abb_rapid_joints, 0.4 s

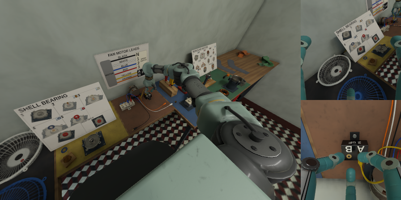R joints 79 35 -100 48 112 -78 -23, 644 -384 82, 11 -5 -99, 51 86 1, 28, tips 0 -22 147, 20 11 147, -19 11 146. L joints -32 45 79 110 -89 101 -153, 282 511 375, 80 -54 -25, -50 -84 21, 142, tips 0 82 147, 71 -41 147, -71 -41 147. Torso joints 443. Base. Head -33 48. Camera 91 -41 675, 57 -37 -74, -54 -84 0
T_ROB_R: MoveAbsJ [79.3,35.1,-100.4,48.0,112.0,-78.0,-22.9], vmax, fine, tool0;
T_ROB_R: g_MoveTo 27.7;
T_ROB_R: Set_thumb [0.0,-21.7,146.5];
T_ROB_R: Set_index [19.5,11.3,146.6];
T_ROB_R: Set_middle [-18.5,10.6,146.4];
T_ROB_L: MoveAbsJ [-31.5,45.4,78.9,109.9,-89.3,100.7,-152.5], vmax, fine, tool0;
T_ROB_L: g_MoveTo 142.1;
T_ROB_L: Set_thumb [0.0,82.0,146.6];
T_ROB_L: Set_index [71.1,-41.1,146.5];
T_ROB_L: Set_middle [-71.1,-41.1,146.5];
Set_torso [442.8];
Set_base [0.0,0.0,0.0];
Set_head [-32.8,47.5];

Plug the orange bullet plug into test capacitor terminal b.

T_ROB_R: MoveAbsJ [85.5,43.6,-111.6,77.6,100.0,-91.2,-8.5], vmax, fine, tool0;
T_ROB_R: g_MoveTo 26.5;
T_ROB_R: Set_thumb [0.0,-21.5,146.5];
T_ROB_R: Set_index [18.2,10.5,146.8];
T_ROB_R: Set_middle [-18.5,10.7,146.2];
T_ROB_L: MoveAbsJ [-31.4,45.4,78.8,109.8,-89.3,100.6,-152.5], vmax, fine, tool0;
Set_base [0.0,0.1,0.0];
Set_head [-32.7,47.5];
